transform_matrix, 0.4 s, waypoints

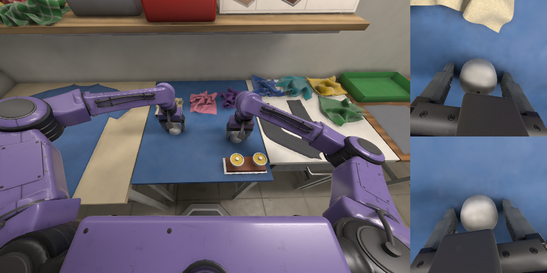R 475 -150 16, 0 0 -100, -2 -100 0, 79. L 520 150 16, 0 0 -100, -2 -100 0, 82. Base. Head 0 57. Camera 120 0 565, 54 0 -84, 0 -100 0
right matrix: 1.000 -0.018 0.003 0.475 -0.018 -1.000 -0.003 -0.150 0.003 0.003 -1.000 0.016; gripper: 0.079
left matrix: 1.000 -0.016 -0.002 0.520 -0.016 -1.000 -0.004 0.150 -0.001 0.004 -1.000 0.016; gripper: 0.082
base: 0.000 0.000 0.000
head: 0.000 1.001

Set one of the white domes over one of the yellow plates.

right matrix: 1.000 -0.018 0.003 0.475 -0.018 -1.000 -0.004 -0.150 0.003 0.003 -1.000 0.016; gripper: 0.067
left matrix: 1.000 -0.016 -0.001 0.521 -0.016 -1.000 -0.004 0.150 -0.001 0.004 -1.000 0.015; gripper: 0.069
head: 0.002 1.002
